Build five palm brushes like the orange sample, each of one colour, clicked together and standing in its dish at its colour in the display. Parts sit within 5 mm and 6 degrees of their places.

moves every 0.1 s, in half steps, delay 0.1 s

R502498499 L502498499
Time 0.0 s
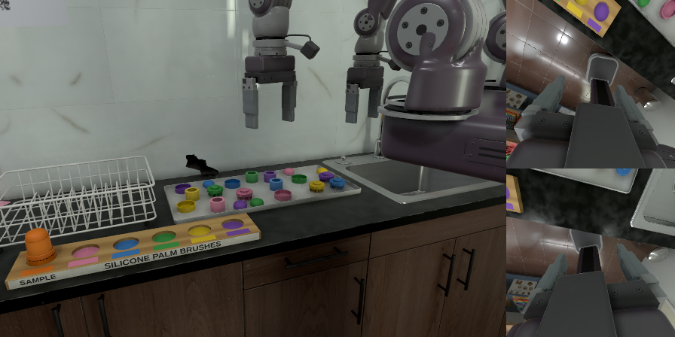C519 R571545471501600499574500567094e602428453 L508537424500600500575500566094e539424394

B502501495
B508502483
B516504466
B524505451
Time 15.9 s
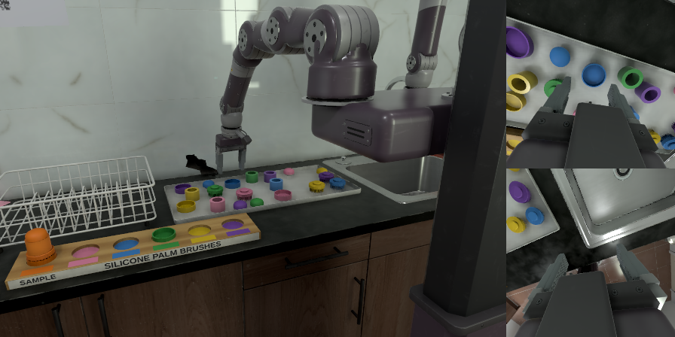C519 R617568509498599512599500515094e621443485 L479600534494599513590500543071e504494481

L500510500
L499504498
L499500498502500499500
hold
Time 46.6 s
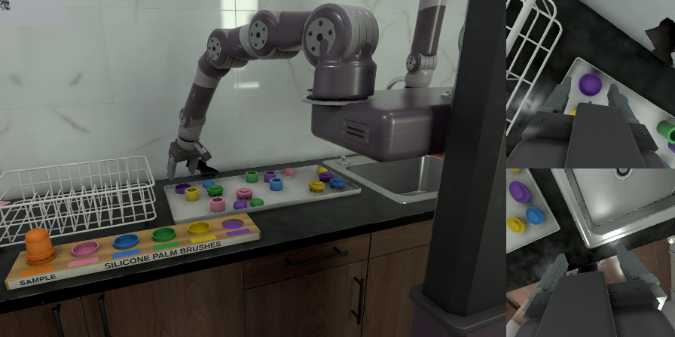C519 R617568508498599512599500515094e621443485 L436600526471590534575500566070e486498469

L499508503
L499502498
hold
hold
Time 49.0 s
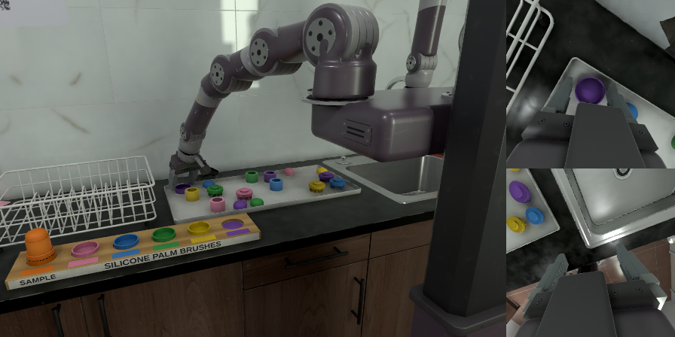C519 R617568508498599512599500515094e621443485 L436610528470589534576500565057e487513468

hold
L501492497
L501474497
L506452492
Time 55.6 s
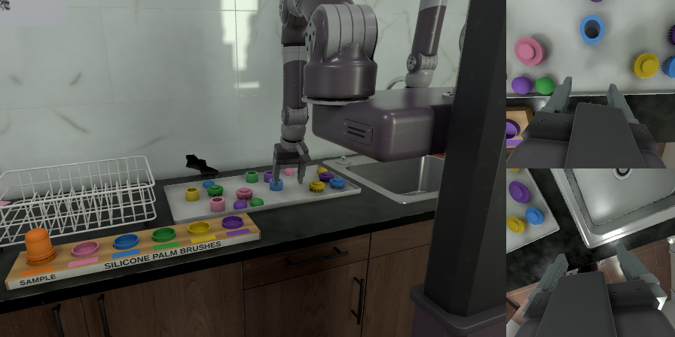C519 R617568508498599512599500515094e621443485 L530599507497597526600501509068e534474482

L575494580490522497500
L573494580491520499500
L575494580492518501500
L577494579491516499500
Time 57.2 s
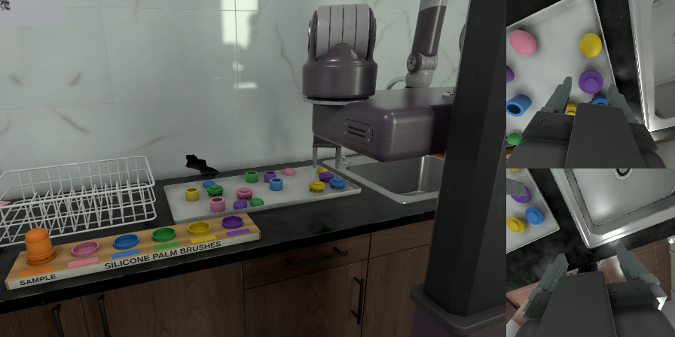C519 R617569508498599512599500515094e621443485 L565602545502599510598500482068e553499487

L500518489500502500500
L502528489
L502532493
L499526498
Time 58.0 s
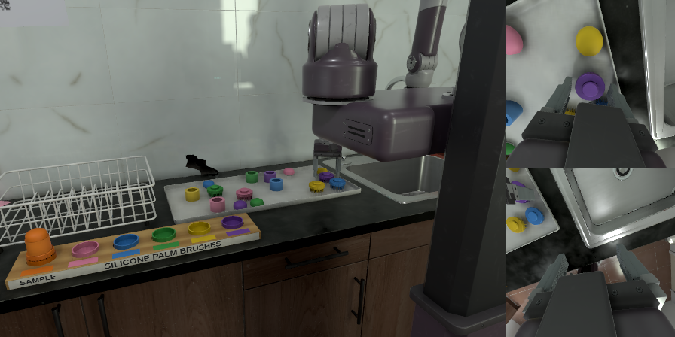C519 R617568508498599512599500515094e621443485 L565610543502599510598500481068e554506486

hold
L499498496500500500481
hold
hold
hold
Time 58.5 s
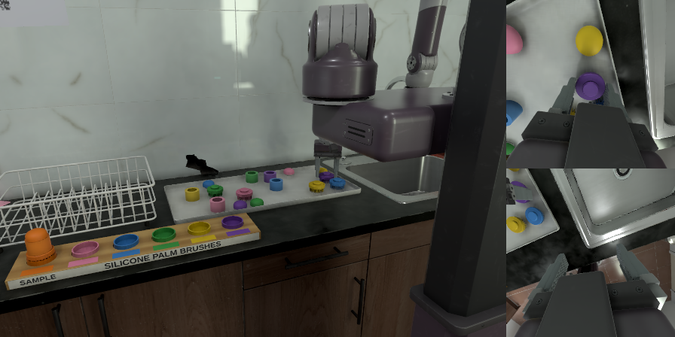C519 R617568508498599512599500515094e621443485 L565610543502599510598500481054e554506486

L499488498
L499470498500500500495
L490450489500498500500
L470436470500496500500
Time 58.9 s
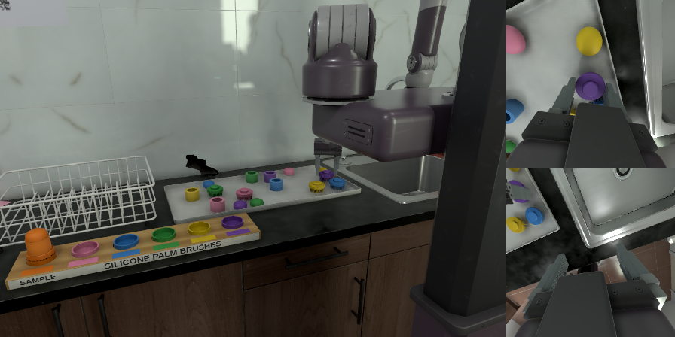C519 R617568509498599512599500515094e621443485 L565607544502599510598500481054e554503487

L452442453500492500500
L435466436500488500500
L425486427498484501500
L422494424498484501500
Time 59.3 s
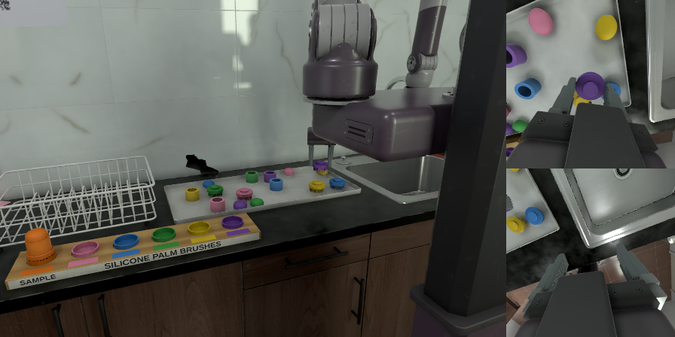C519 R617569508498599512599500515094e621443485 L556597535502599511599500486054e549483486

L422494424498482501500
L422494424498480501500
L422496424498480501500
L423496425500480500500
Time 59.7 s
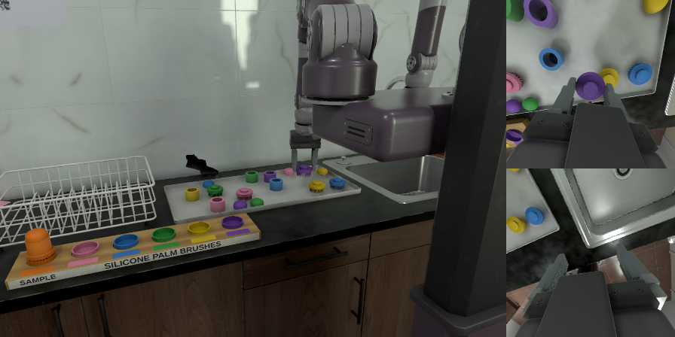C519 R617569508498599512599500515094e621443485 L539595518500599511600500500054e538474483

L422494424500476500500
L422494424498474501500
L422496424498474501500
L421496422500472500500
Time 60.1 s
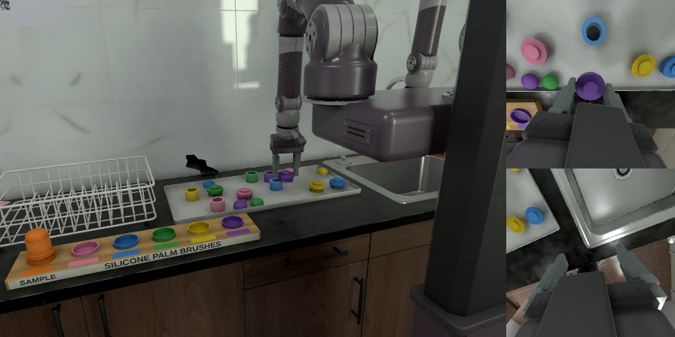C519 R617568508498599512599500515094e621443485 L522594503498599511598500518054e526469479

L420496422500468500500
L420496422500468500500
L422496424500466500500
L425496425498464501500
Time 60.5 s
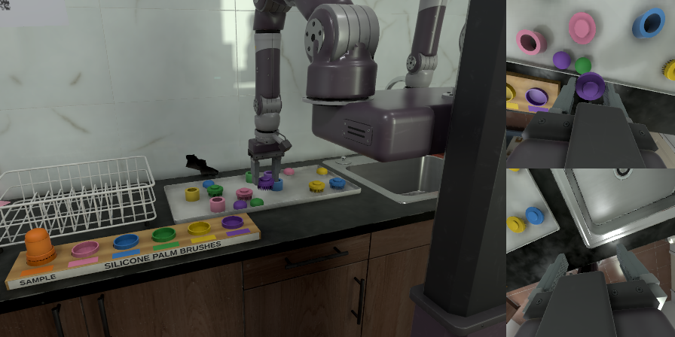C519 R617568508498599512599500515094e621443485 L503593484496599510591499542054e507466469

L425496427498464501500
L426494429499466503500
L431496431499466503500
L437502435498468501500
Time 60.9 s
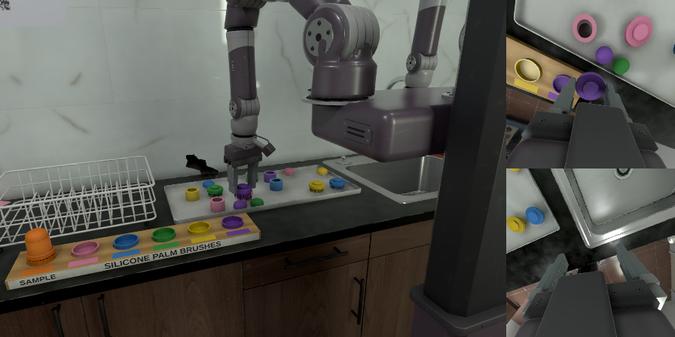C519 R617568508498599512599500515094e621443485 L489592471494599509578499562054e496465461

L450508450498474501500
L473514471501486502500
L490516489501494502500
L499510496
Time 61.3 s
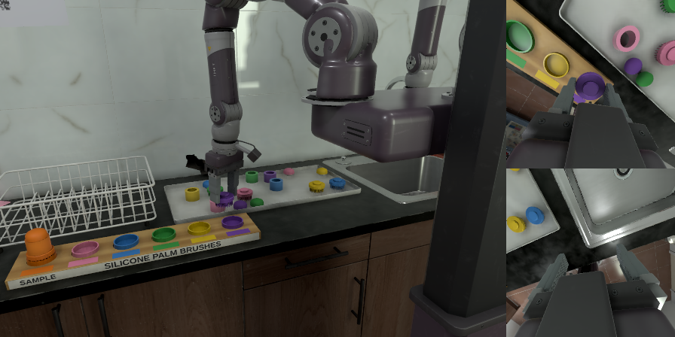C519 R617568508498599512599500515094e621443485 L478594461493599507566499575054e486467453

L502504499
hold
hold
L509500490
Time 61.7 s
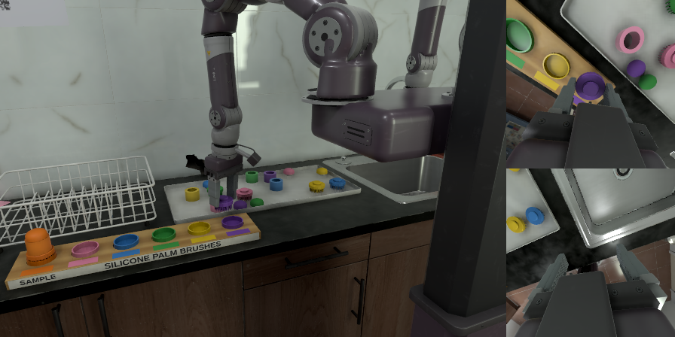C519 R617568508498599512599500515094e621443485 L478596460492599507565500576054e486469453

L517504483
L522506479
L524510479
L521514482
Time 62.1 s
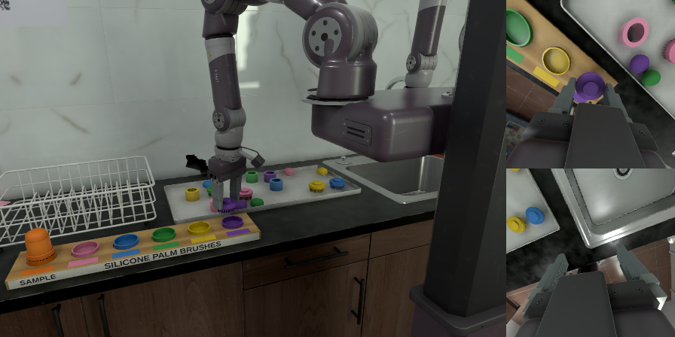C519 R617568508498599512599500515094e621443485 L481597458492599507565500576054e486470453

L517516488
L508518493
L503520497
L501520497500502500500
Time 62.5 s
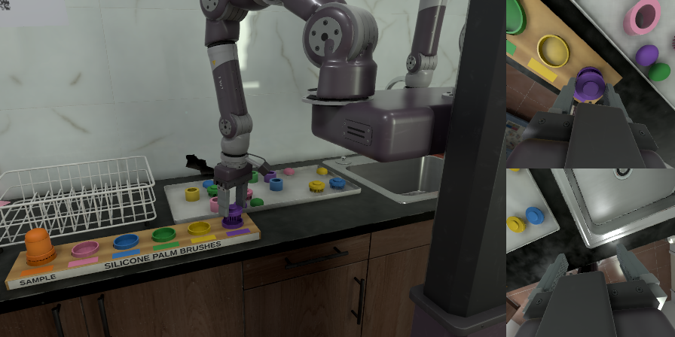C519 R617568508498599512599500515094e621443485 L484602455492599507565500576054e485475454

L501520497
L502516499
L502512499
hold
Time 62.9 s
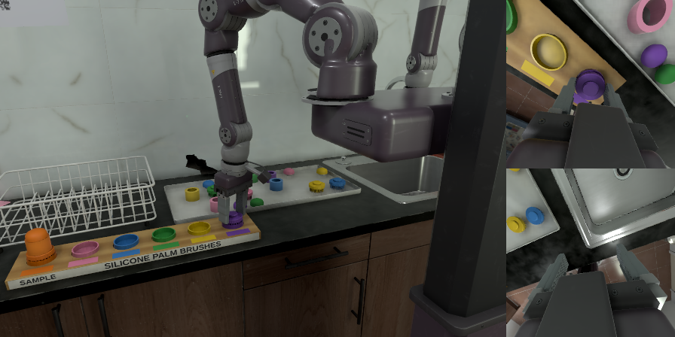C519 R617568508498599512599500515094e621443485 L484606455492599507566500576054e484479454

hold
hold
L500498500
hold
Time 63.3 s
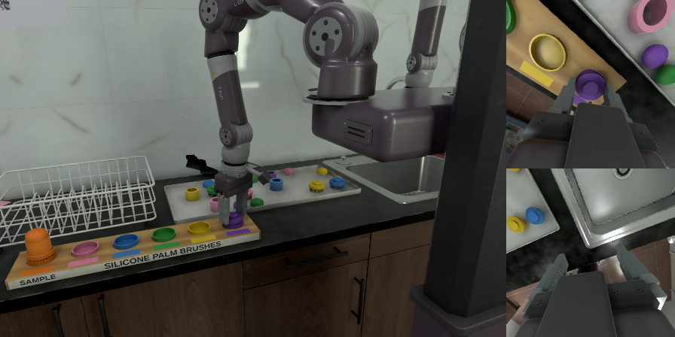C519 R617568508498599512599500515094e621443485 L484606455492599507566500576054e484479454

hold
hold
L501500497500500500514
hold
hold
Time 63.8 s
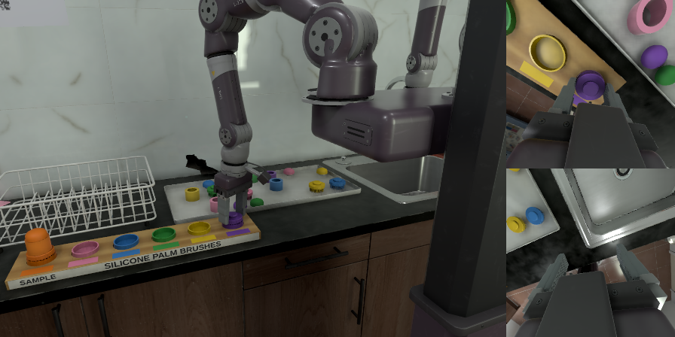C519 R617568508498599512599500515094e621443485 L484606455492599507566500576068e484479454

L501498497
L501496497
L504482499
L507464502500502500500
L528460520500512500500
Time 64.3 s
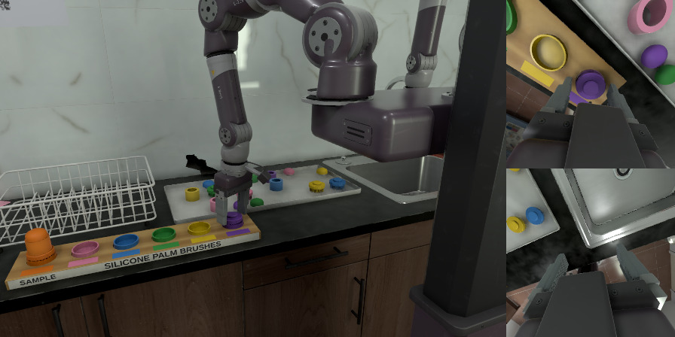C519 R617568508498599512599500515094e621443485 L485604455492599507566500575068e485475454

L553466541500526500500
L565478553500534500500
L569492558500536500500
L571498558500536500500
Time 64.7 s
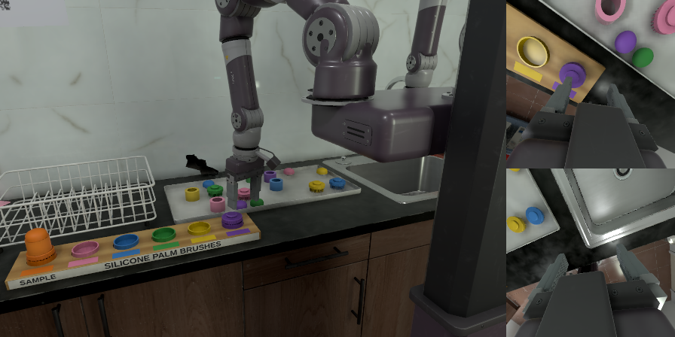C519 R617568508498599512599500514094e621443485 L494598463493599508577500563068e495471461

L573500557502538499500
L573500557501538497500
L576498560501536497500
L580498565502536499500
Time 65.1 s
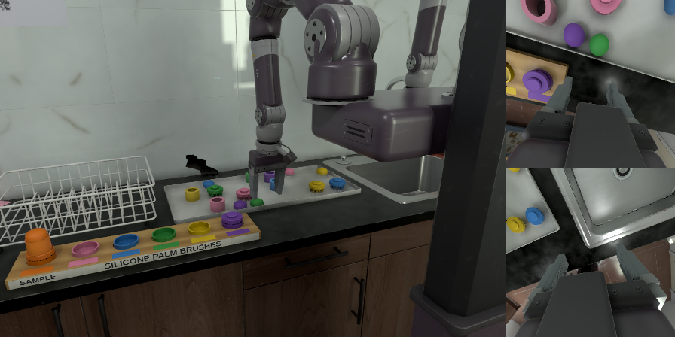C519 R617568508498599512599500515094e621443485 L509598476495599509592501540068e511470472

L583498568502536499500
L583498568501534497500
L585500567499532498500
L586498569502530499500
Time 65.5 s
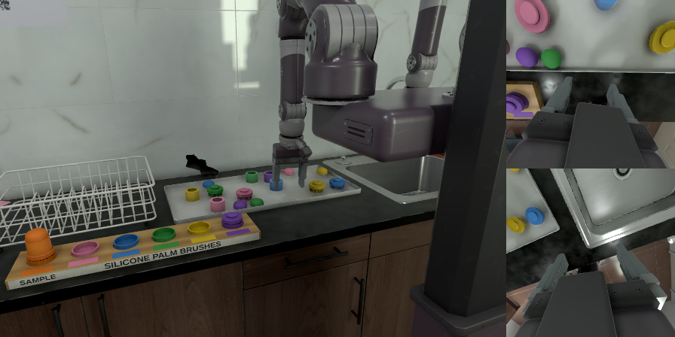C519 R617568508498599512599500515094e621443485 L527598490498599510599500514068e529471478

L586498569502528499500
L584498570500526500500
L588498569500524500500
L590498568502522499500
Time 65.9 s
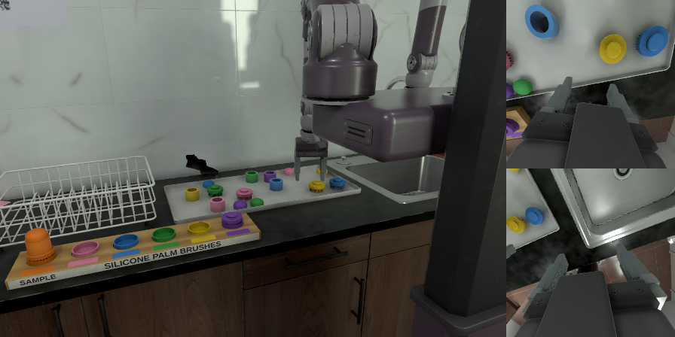C519 R617568508498599512599500515094e621443485 L548598508500600510600501490068e547474481

L585498567501520497500
L580500565501516497500
L574504559501514497500
L550512540502510499500
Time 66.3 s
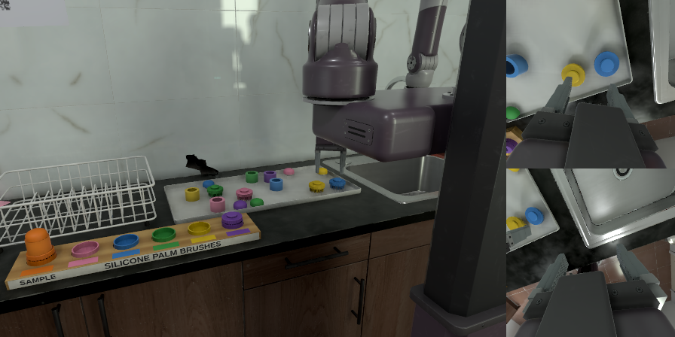C519 R617568508498599512599500515094e621443485 L566598523502600509597500477068e557481483

L524518519
L506516506501502497500
L500508500
L499502498
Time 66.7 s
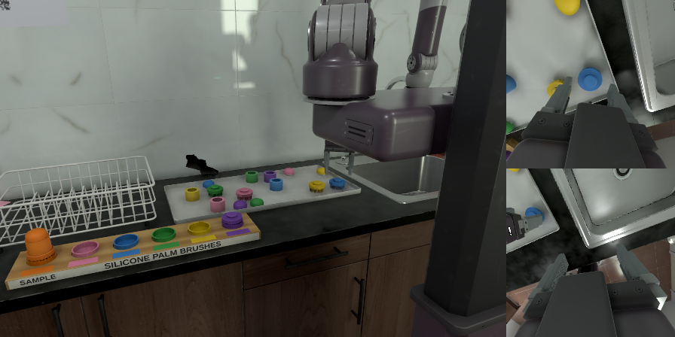C519 R617568509498599512599500515094e621443485 L571601527503600509596500473068e559486483

L499500498
hold
hold
hold
hold
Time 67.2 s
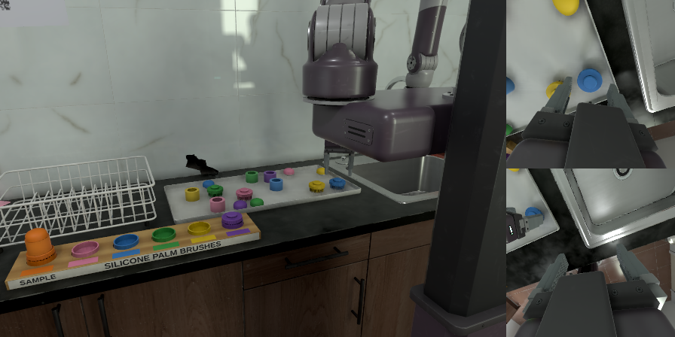C519 R617568508498599512599500515094e621443485 L571602527503599510596500473068e559487483

hold
L497498497
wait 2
L499514496
L499528496
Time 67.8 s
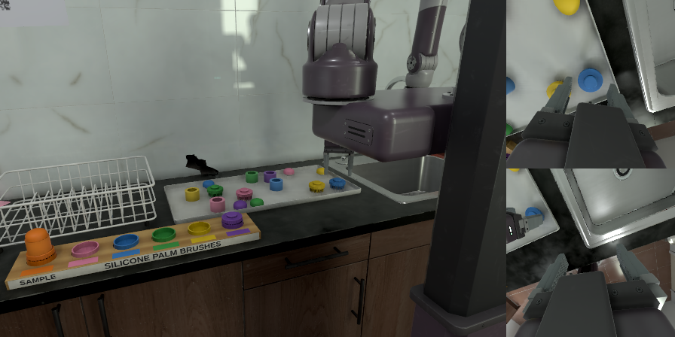C519 R617568508498599512599500515094e621443485 L571602527503599510596500473068e559486483

L497532497
L497528497
L499518496
L499508496
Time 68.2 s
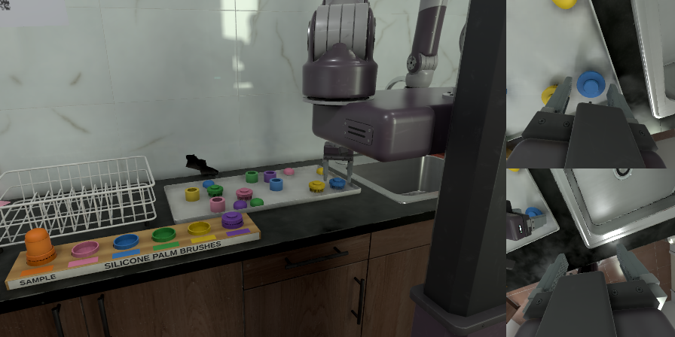C519 R617568509498599512599500515094e621443485 L571609527503599510596500473068e559493484

hold
hold
L499498498501500502481
hold
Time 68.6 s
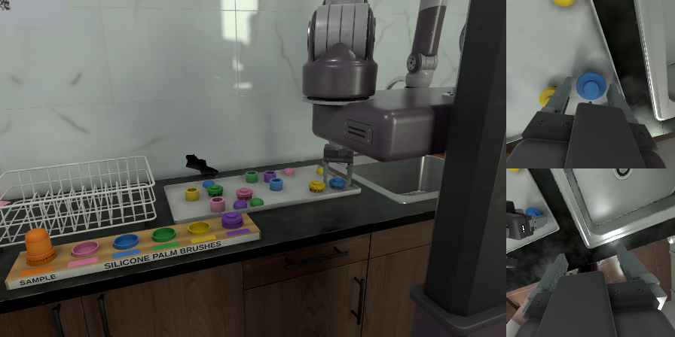C519 R617568508498599512599500515094e621443485 L571610526503599510596500473068e559494484

hold
hold
L499494498
L499476498
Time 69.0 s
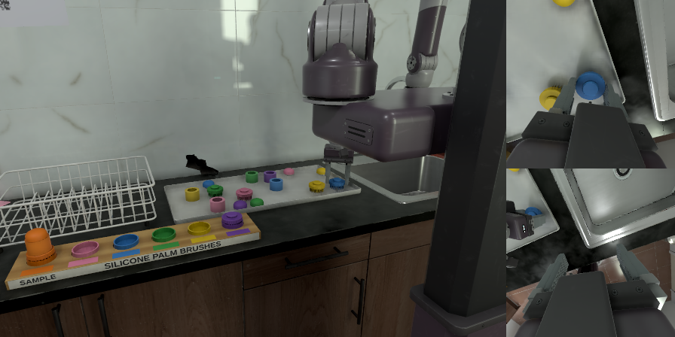C519 R617568508498599512599500515094e621443485 L571610526502599510596501473053e559494484

L495456493502498499500
L475442477500494500500
L452438460497490499500
L430458446499486498500
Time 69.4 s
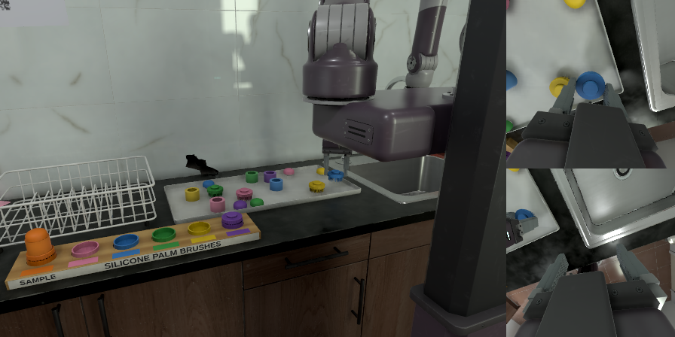C519 R617569509498599512599500515094e621443485 L568600524502599511597500476053e558485483

L416484436500484500500
L413496433499480503500
L412498431498478501500
L412498431498476501500
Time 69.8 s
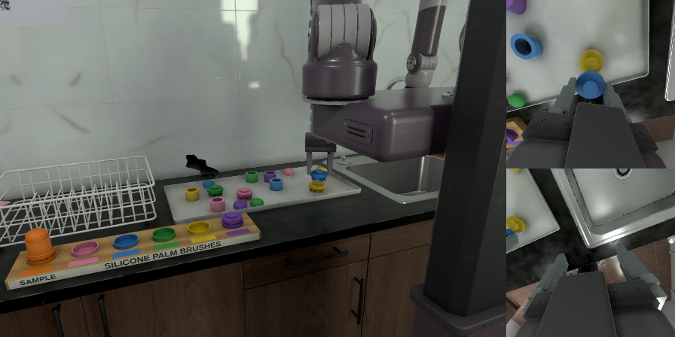C519 R617568508498599512599500515094e621443485 L550596511501599511599500489053e548473481

Re499500498 L410496432498474501500e435482497
Re499500496 L408496433498472501500e431486497
L407498435500470500500
L407498435500468500500
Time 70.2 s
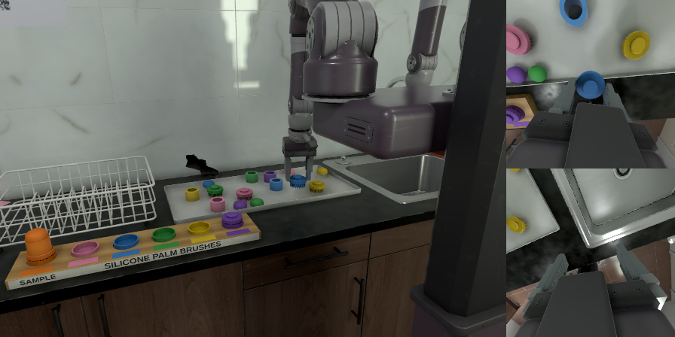C519 R617568508498599512599500515094e621443485 L531595496499599510600500509053e534469479

L407498435501464502500
L408498437499464503500
L411496440498464501500
L414496443498462501500
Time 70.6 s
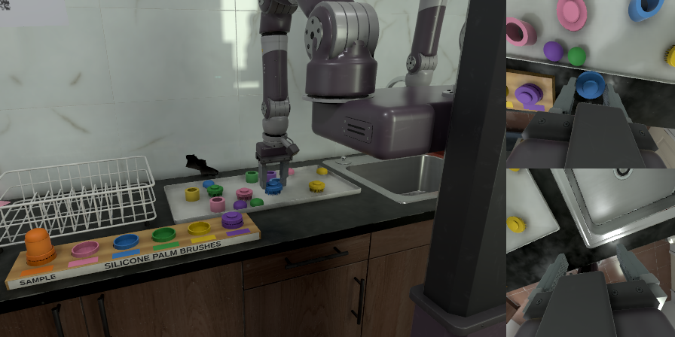C519 R617568508498599512599500515094e621443485 L511595483497599510594499535053e516468474

L415496445499462503500
L416496447499464503500
L414498448499464503500
L411498447501462502500
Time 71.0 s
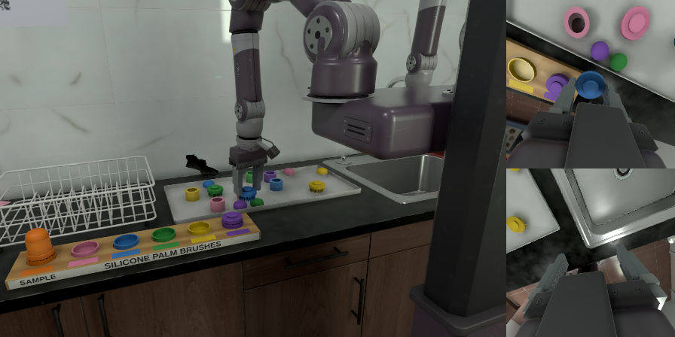C519 R617568508498599512599500515094e621443485 L490594470494599508578500562053e496467462

L409496445500464500500
L407496446498464501500
L404496449499464503500
L404496449499468503500
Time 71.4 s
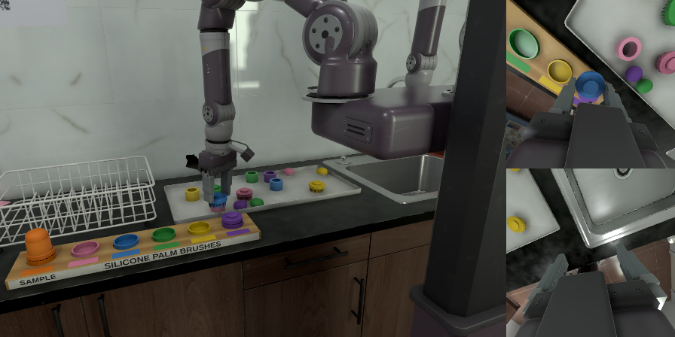C519 R617568508498599512599500515094e621443485 L472594460492599507561500579053e485467452

L404496449500470500500
L404496449500472500500
L401494448501474502500e464514445
L401496448501476502500e468518450
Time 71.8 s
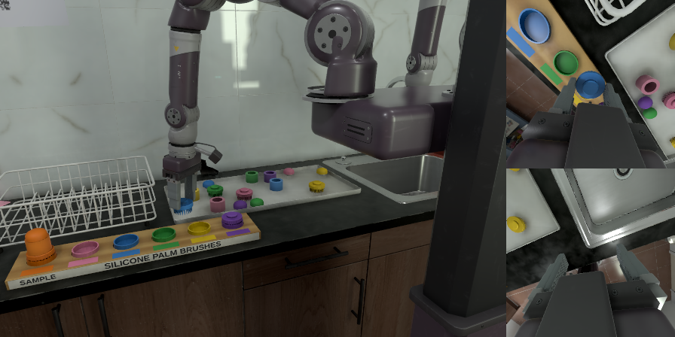C519 R617568508498599512599500515094e621443485 L447593449491599505541500591053e473469437

L402494450498478501500e468522456
Re501500504 L400494452498480501500e471528459
L401496454501482502500
L407498459501484502500
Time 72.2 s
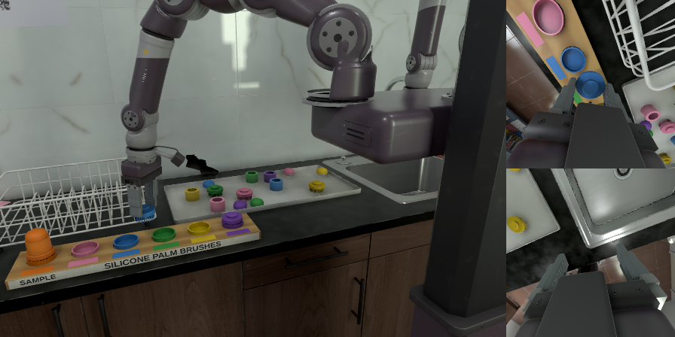C519 R617568508498599512599500514094e621443485 L428593440491600503528500596053e468473429

L419502463499486503500
L448510474499492503500
L479516488
L494512496501498502500
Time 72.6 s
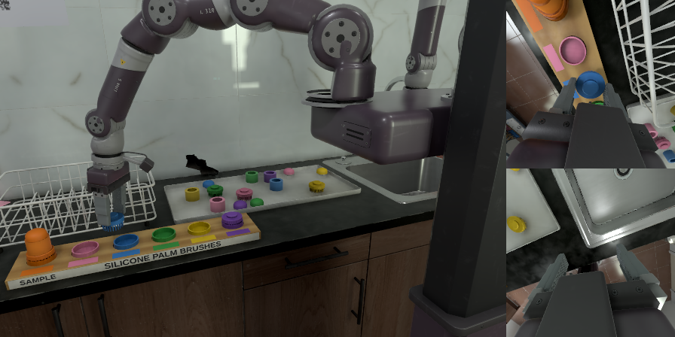C519 R617568508498599512599500515094e621443485 L414595433490599502520500598053e463482423

L499506498
hold
L502500499
hold
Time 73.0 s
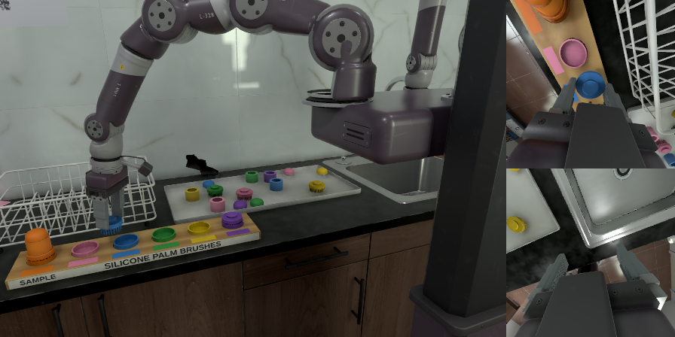C519 R617568508498599512599500515094e621443485 L413596433489599502519500598053e463485423

hold
hold
L504496499
L508498497
L518500496
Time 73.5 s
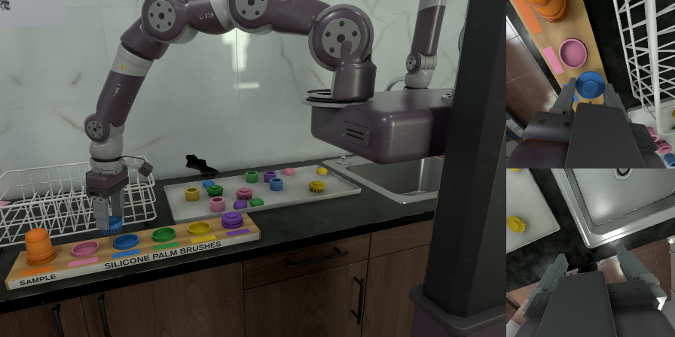C519 R617568508498599512599500515094e621443485 L413596433489599502519500598053e463485423

L526502495
L532506495
L530510496499502498500
L521512495
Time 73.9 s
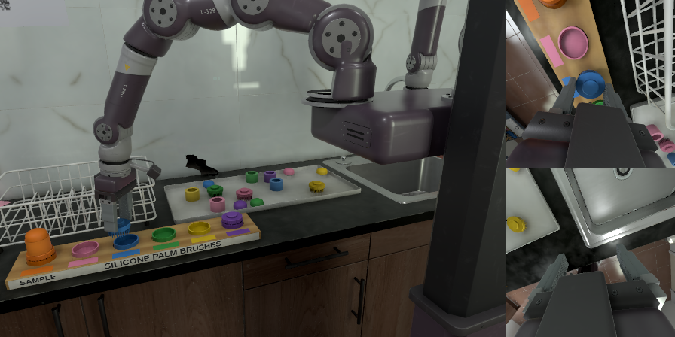C519 R617568508498599512599500515094e621443485 L419598432490599502519500598053e464483423

L514516497
L508518497
L502518499
L502520499
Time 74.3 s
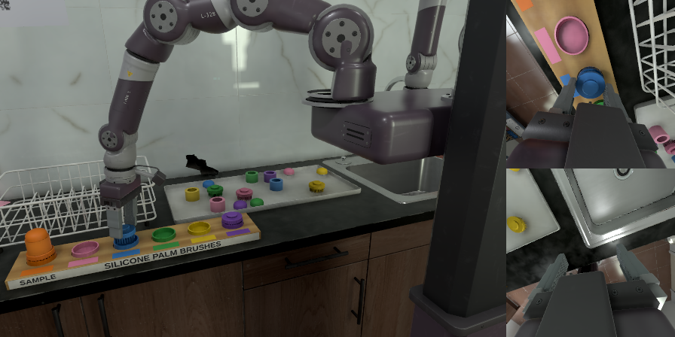C519 R617568508498599512599500515094e621443485 L421602432490600502520500598053e463485423

L504518499
L504512499
L502506499
L502506499
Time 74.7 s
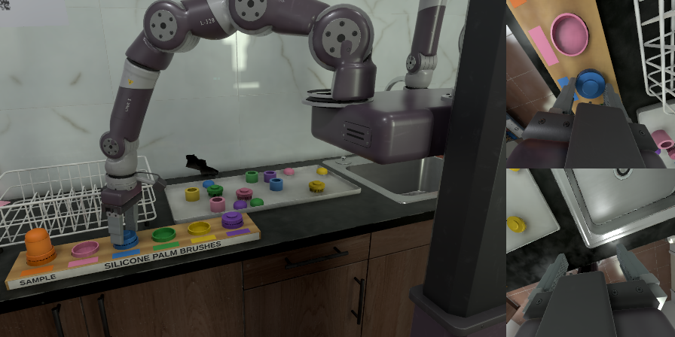C519 R617568508498599512599500514094e621443485 L421606432490599502520500598053e463489423

hold
hold
L502502499
L502500499
hold
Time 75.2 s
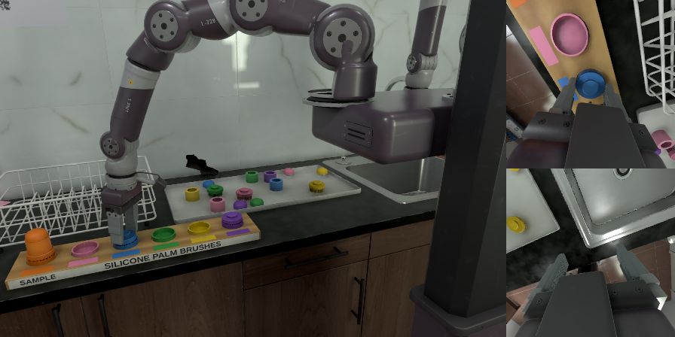C519 R617568508498599512599500515094e621443485 L421606432490599502520500598053e463489423

L504500499500500500514
hold
hold
hold
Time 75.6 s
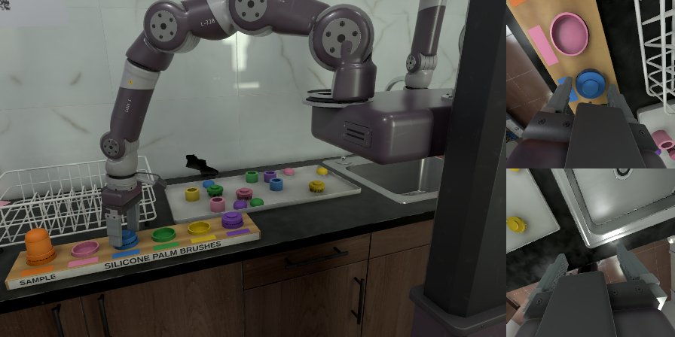C519 R617568508498599512599500515094e621443485 L421606432490600502520500598067e463489423

L502494499
L504476499
L512460504
L540460524501508502500
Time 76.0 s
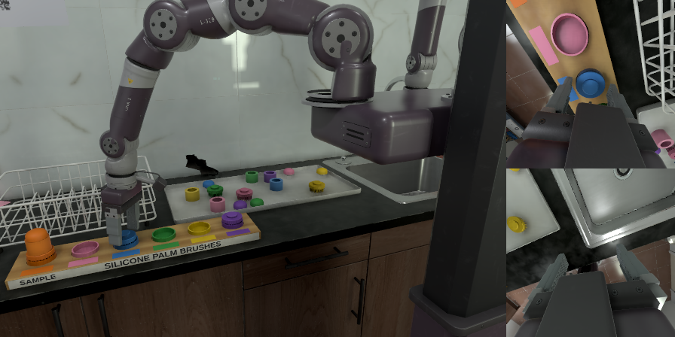C519 R617568508498599512599500515094e621443485 L421604432490599502520500598067e463487423

L568468544501514502500
L583482555501518502500
L583494562501522502500
L580498569501526502500
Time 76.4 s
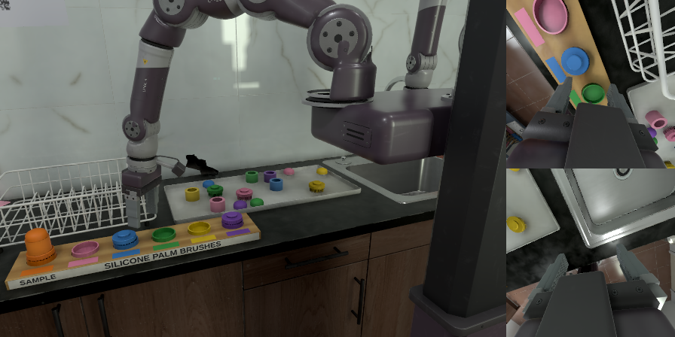C519 R617568508498599512599500514094e621443485 L433598441489599503529500596067e468477430

L575500575500528500500
L572500578500528500500
L571498581503530501500
L572498583503530501500
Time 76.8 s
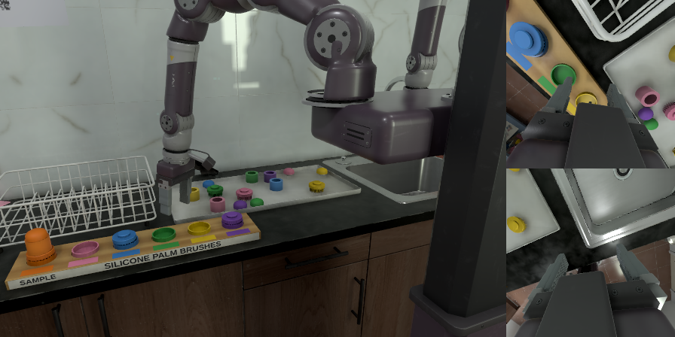C519 R617568508498599512599500515094e621443485 L449597457488599506548501588067e476474442

L569498586503530501497
L569500588501532502500
L567500589501532502500
L567498589503530501500
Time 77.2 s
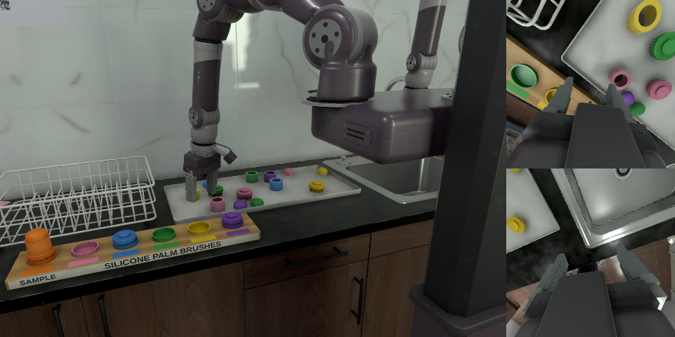C519 R617568508498599512599500515094e621443485 L464597475489599510567500574064e485473455

L568498591503528501500
L568498591503528501500
L565498589503528501497
L564498590503526501500
